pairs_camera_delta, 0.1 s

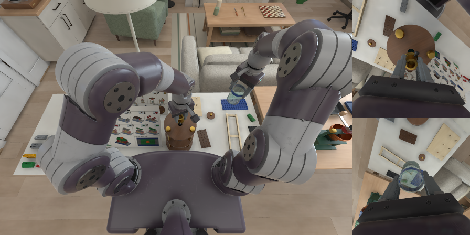R 281 -121 638, -1 47 88, -66 -67 35, 59. L 18 1 644, -1 47 88, -92 33 -18, 29. Base. Head 0 62. Camera 1629, 0 -47 -88

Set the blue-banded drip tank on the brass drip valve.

R: position x=+0 y=+0 z=+0 grip=-10 | L: position x=+0 y=+3 z=+4 rotation rx=-0.1 ry=-0.3 rz=-0.4 grip=-6
